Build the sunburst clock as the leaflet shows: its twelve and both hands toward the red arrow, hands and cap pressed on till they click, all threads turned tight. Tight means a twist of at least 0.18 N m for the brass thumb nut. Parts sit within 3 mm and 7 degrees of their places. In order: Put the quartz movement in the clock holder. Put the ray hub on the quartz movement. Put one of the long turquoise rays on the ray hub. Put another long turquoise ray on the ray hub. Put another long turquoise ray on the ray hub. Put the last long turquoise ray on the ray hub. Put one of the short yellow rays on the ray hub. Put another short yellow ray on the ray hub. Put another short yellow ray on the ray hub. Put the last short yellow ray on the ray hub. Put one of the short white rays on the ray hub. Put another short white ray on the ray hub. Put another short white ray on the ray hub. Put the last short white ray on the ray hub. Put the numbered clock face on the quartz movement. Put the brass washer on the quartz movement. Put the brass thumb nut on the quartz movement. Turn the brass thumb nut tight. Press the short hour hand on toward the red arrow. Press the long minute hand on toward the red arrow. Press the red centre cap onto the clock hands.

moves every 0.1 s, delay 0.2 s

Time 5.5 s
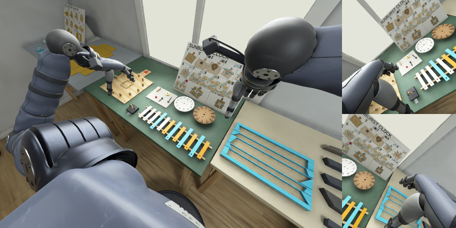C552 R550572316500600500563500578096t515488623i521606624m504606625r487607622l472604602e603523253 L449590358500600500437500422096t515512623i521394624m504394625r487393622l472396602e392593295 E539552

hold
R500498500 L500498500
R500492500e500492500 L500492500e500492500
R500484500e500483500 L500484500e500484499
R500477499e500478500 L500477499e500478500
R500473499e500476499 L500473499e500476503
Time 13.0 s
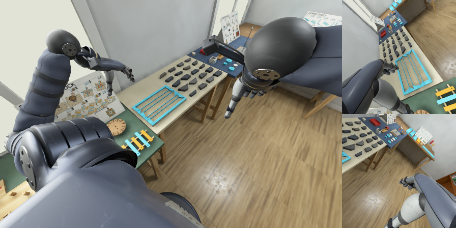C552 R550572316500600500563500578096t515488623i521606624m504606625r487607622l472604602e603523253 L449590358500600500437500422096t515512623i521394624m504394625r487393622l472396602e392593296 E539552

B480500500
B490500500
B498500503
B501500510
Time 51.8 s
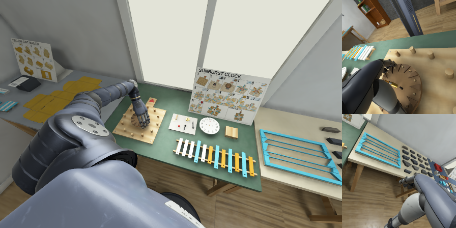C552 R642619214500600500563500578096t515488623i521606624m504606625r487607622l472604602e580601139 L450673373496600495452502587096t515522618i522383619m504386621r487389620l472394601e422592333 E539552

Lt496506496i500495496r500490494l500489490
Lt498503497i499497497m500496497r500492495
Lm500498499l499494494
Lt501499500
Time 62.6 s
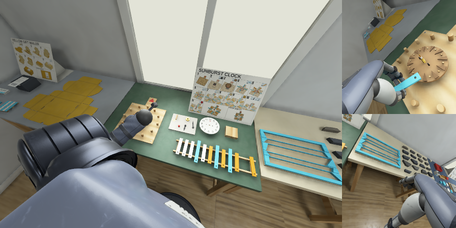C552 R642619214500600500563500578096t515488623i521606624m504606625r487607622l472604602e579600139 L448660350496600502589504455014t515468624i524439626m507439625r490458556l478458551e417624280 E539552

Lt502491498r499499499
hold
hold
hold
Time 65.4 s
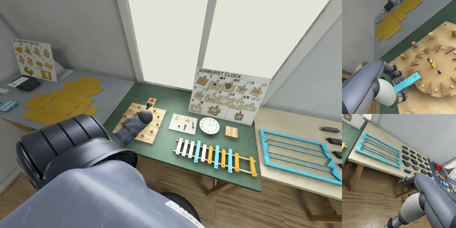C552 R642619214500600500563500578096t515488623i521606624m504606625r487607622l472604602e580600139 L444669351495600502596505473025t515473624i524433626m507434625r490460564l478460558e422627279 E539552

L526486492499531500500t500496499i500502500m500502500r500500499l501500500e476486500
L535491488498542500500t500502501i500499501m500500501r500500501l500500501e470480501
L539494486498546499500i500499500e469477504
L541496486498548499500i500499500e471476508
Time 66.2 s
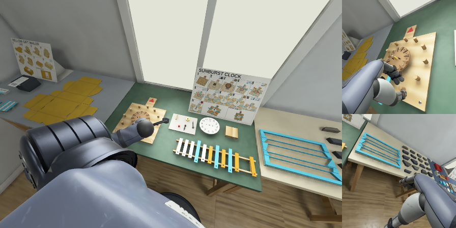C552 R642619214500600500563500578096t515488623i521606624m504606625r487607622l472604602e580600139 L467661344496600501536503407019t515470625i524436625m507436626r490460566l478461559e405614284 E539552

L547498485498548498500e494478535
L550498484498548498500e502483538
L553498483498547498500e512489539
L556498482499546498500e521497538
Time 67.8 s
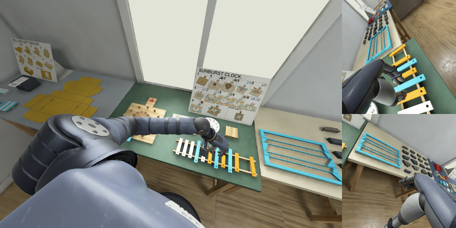C552 R642619214500600500563500578096t515488623i521606624m504606625r487607622l472604602e579600139 L561660311503600499402503520020t515470624i524436625m507436626r490460566l478461559e457618324 E539552

L523512492500503499500
L508511498500501499500
L501506500
hold
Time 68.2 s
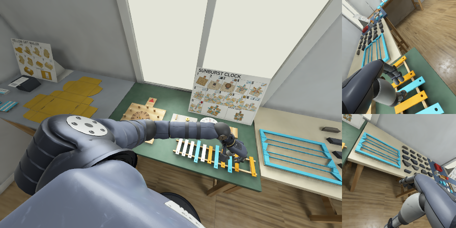C552 R641619214500600500563500578096t515488623i521606624m504606625r487607622l472604602e579600139 L579664306504600499404504529020t515470624i524436625m507436626r490460566l478461559e475618321 E539552

hold
hold
L500510500
L500518500
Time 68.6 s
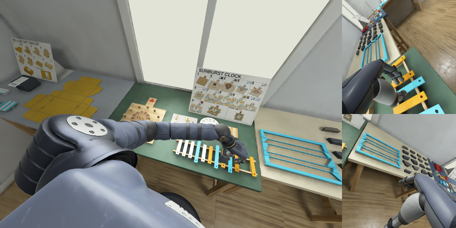C552 R642619214500600500563500578096t515488623i521606624m504606625r487607622l472604602e580600139 L579665305505600499404505529020t515470624i524436625m507436626r490460566l478461559e475619320 E539552

L501519499
L502513499
L501507499
L500503500
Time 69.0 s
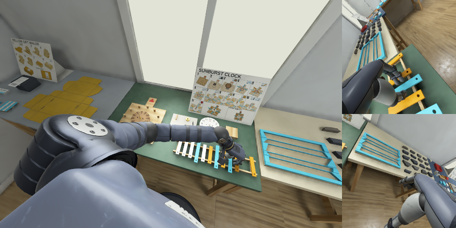C552 R642619214500600500563500578096t515488623i521606624m504606625r487607622l472604602e580600139 L580671305505600499404505529020t515470624i524436625m507436626r490460566l478461559e476620318 E539552

hold
hold
Lt500495500i500505500m500505500
hold
Lt500495500i500505500m500506500
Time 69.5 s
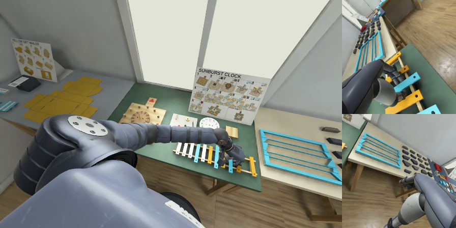C552 R642619214500600500563500578096t515488623i521606624m504606625r487607622l472604602e580600139 L580673305505600499404505529019t515470624i524436625m507436625r490460566l478461559e476620317 E539552

Lt500497499i500501499m500501499
Lt501492498i499503499m499503498r500500498l501500499
Lt501490496i499504498m499503497r500500497l501500497
Lt501490497
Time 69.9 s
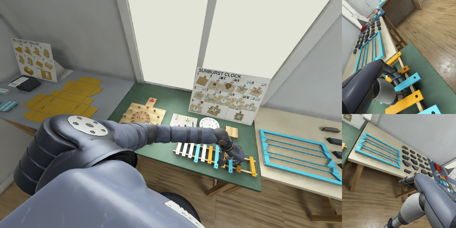C552 R642619214500600500563500578096t515488623i521606624m504606625r487607622l472604602e579601139 L580673305505600499404505529015t515469625i524439626m507439626r490460566l478461559e476620318 E539552

Li499505498m500505498r500500497
Lm500505499r500500497l501499497
hold
Lr500500497
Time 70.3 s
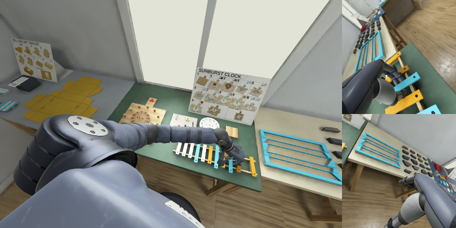C552 R642619214500600500563500578096t515488623i521606624m504606625r487607622l472604602e579600139 L580673305505600499404505529014t515468624i524439625m506439625r490460563l479461557e476620317 E539552

L499494501500501500500i500505499r500499497l500500498
L497483502500502500500
L485477509500506500500
L466478520500514500500r500499498l500499498
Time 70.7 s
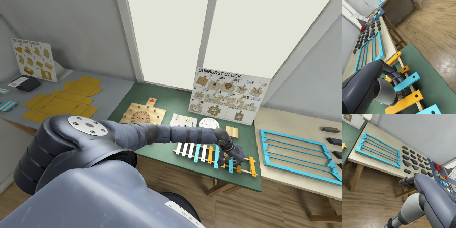C552 R642619214500600500563500578096t515488623i521606624m504606625r487607622l472604602e579600139 L580672305505600499404505529014t515468624i524439625m506439626r490460559l479460554e476620318 E539552

L451484529500520501500
L445489533500523501500
L444492534500524501500r500499499l500499499
L444493533500524501500
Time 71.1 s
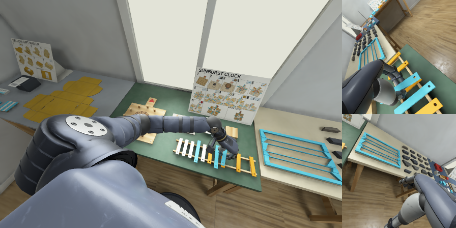C552 R641619214500600500563500578096t515488623i521606624m504606625r487607622l472604602e579600139 L567664312504600499411505545014t515468624i524439625m506439626r490459557l479459551e466615327 E539552

L444494533499524501500
L443496533499525501500
L443497534499525500500
L443498534500524501500
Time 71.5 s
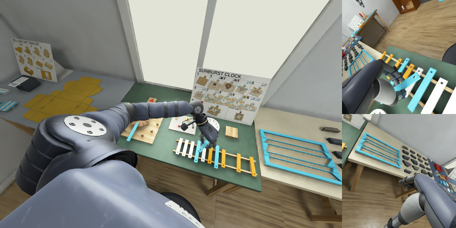C552 R642619214500600500563500578096t515488623i521606624m504606625r487607622l472604602e579600139 L544661326503600498432504573014t515468624i524439625m506439626r490458556l478458551e451606334 E539552

L443499534500524501500
L443499534499524501500
L443500533499524501500
L443500533500525501500
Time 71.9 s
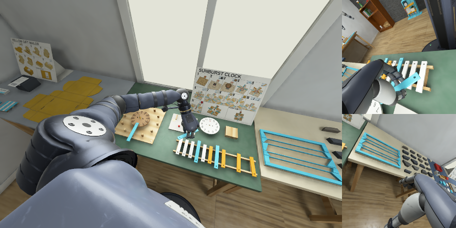C552 R642619214500600500563500578096t515488623i521606624m504606625r487607622l472604602e580600139 L520659340502600497461504592014t515468624i524439625m506439626r490458556l478458551e442599337 E539552

L443501533500525501500
L443502534499524501500
L445503533499523501500e495487505
L449505530499522501500e497488505
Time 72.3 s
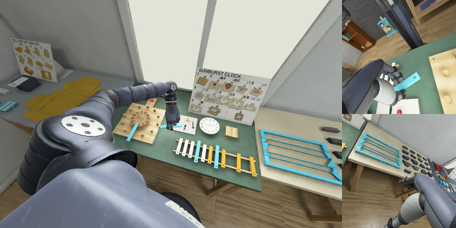C552 R642619214500600500563500578096t515488623i521606624m504606625r487607622l472604602e580600139 L496659354501600496495504600014t515468624i524439625m506439626r490458556l478458551e436593339 E539552

L462508523500517500500
L479514512500509500500
L492514504
L498508500500501501500
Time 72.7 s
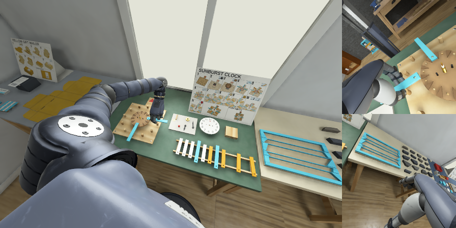C552 R642619214500600500563500578096t515488623i521606624m504606625r487607622l472604602e580601139 L476661366500600495525505597014t515468624i524439625m506439626r490458556l478458551e435589341 E539552

hold
L500500500
hold
L500502500500501500500
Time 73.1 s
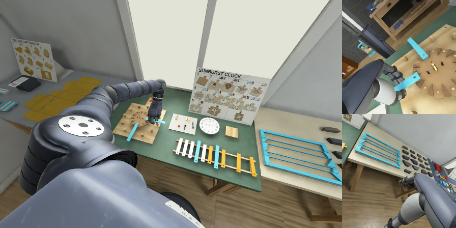C552 R641619214500600500563500578096t515488623i521606624m504606625r487607622l472604602e579601139 L474665367499600495528505596014t515468624i524439625m506439626r490458556l478458551e436590340 E539552

L500506500500502500500
L500508500500502500500
L500508500
L499505500
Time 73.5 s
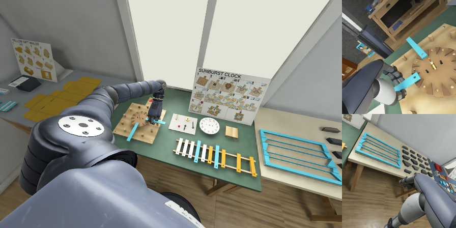C552 R642619214500600500563500578096t515488623i521606624m504606625r487607622l472604602e579601139 L474667367499600495529505595014t515468624i524439625m506439626r490458556l478458551e437591341 E539552

hold
hold
L500501500
hold
Lt500495499i499503499m500502499
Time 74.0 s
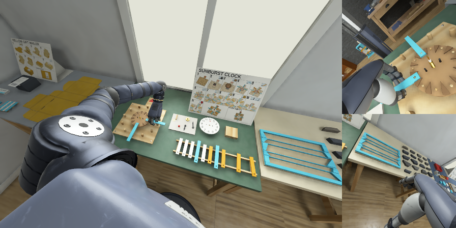C552 R642619214500600500563500578096t515488623i521606624m504606625r487607622l472604602e579601139 L474669367499600495530505595014t515468624i524439625m506439626r490458556l478458551e437592340 E539552

Lt500501500i500500501m500500501
Lt500502500i500498500m500498500
Lt500503500i500497500m500497500
Lt500503500i500496499m500496499
Lt500503500i500496500m500496500
Lt500501500m500497500r500502503l500501501
L500499500r500502506l500502505
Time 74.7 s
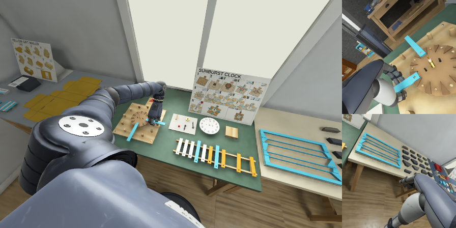C552 R642619214500600500563500578096t515488623i521606624m504606625r487607622l472604602e579601139 L474669367499600495530505595021t515472624i524435625m506436625r490458556l478458551e438592340 E539552

Lr500501505l500502504
Lr500500503l501501506
Lr500500502
Lr500500502l501500504
